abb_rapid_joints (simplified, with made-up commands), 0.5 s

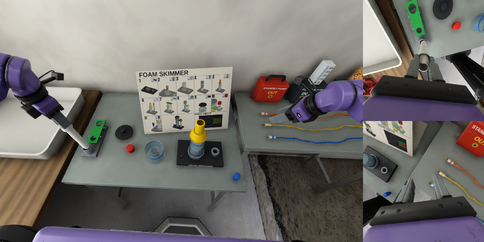R joints 132 79 42 108 87 64 -39, 526 -345 205, 35 31 -88, 68 -73 2, 48. L joints 149 86 36 110 57 115 -43, 431 435 238, 0 0 -100, -46 -89 0, 24. Torso joints 763. Base. Head 3 53. Camera 124 4 690, 59 3 -80, 5 -100 0
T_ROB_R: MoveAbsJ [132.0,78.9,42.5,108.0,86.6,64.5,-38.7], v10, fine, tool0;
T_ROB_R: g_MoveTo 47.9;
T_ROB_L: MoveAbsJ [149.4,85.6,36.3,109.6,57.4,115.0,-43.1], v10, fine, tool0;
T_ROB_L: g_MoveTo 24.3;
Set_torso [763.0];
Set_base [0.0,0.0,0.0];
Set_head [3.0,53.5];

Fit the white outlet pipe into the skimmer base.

T_ROB_L: MoveAbsJ [145.9,74.4,42.3,120.6,69.6,109.0,-28.9], v200, fine, tool0;
T_ROB_L: g_MoveTo 16.3;
Set_base [0.1,0.0,0.0];
